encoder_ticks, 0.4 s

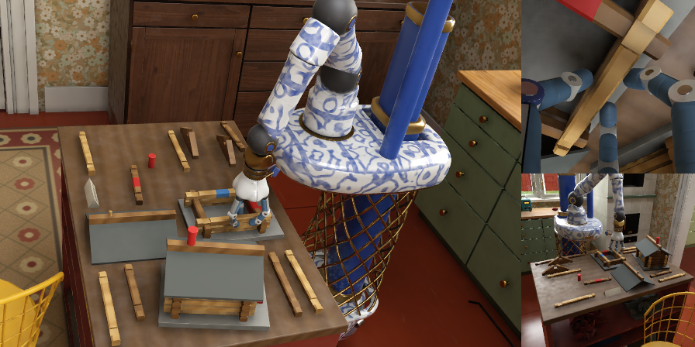R joints -50 40 -16 128 28 15 -80, 347 193 58, 2 -5 -100, -1 100 -5, 33, tips 0 -25 146, 21 12 147, -21 12 147. Torso joints 546. Base. Camera 876 1330 1077, -36 -74 -57, -93 32 17
1478,2502,1868,3506,2365,2224,1138,33,0,-25,146,21,12,147,-21,12,147,546,0,0,2048

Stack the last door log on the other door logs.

1470,2462,1815,3502,2355,2280,1178,38,0,-28,146,23,13,146,-24,13,147,546,0,0,2048
